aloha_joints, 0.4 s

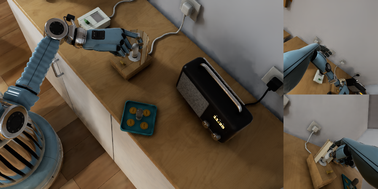R joints 14 14 -25 97 129 74 -106, 558 -240 86, 31 -26 -92, 71 -58 40, 0, tips 20 101 115, 27 128 132, 5 60 70, -9 58 63, -21 58 57. L joints 20 18 14 131 51 -83 83, 507 116 351, 10 -98 -17, -92 -16 36, 108, tips 16 -23 126, 25 -155 127, 7 -155 127, -11 -156 122, -28 -156 103. Torso joints 446. Camera 182 -656 868, 34 29 -89, 75 -65 7
[0.345, 0.316, 0.251, 2.280, 0.884, -1.457, 1.454, 1.00, 0.016, -0.023, 0.126, 0.025, -0.155, 0.127, 0.007, -0.155, 0.127, -0.011, -0.156, 0.122, -0.028, -0.156, 0.103, 0.238, 0.238, -0.433, 1.686, 2.257, 1.294, -1.854, 0.00, 0.020, 0.101, 0.115, 0.027, 0.128, 0.132, 0.005, 0.060, 0.070, -0.009, 0.058, 0.063, -0.021, 0.058, 0.057, 0.446]

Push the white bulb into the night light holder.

[0.345, 0.317, 0.251, 2.279, 0.886, -1.456, 1.453, 1.00, 0.016, -0.023, 0.126, 0.025, -0.155, 0.127, 0.007, -0.155, 0.127, -0.011, -0.156, 0.122, -0.028, -0.156, 0.103, 0.240, 0.235, -0.441, 1.664, 2.236, 1.283, -1.831, 0.00, 0.018, 0.102, 0.115, 0.025, 0.117, 0.132, 0.006, 0.062, 0.069, -0.009, 0.058, 0.063, -0.020, 0.058, 0.057, 0.446]
